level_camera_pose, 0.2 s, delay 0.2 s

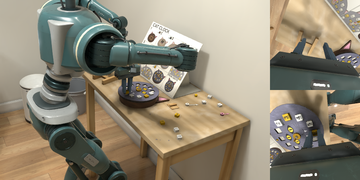R -9 671 1245, 0 100 0, -86 0 -51, 17. L -59 640 1516, -1 100 -1, 84 0 -55, 60. Base. Camera 1519, 2 47 88, 100 -4 0
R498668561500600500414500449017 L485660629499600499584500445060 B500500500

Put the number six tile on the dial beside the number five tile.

R498670561500600500414500449010
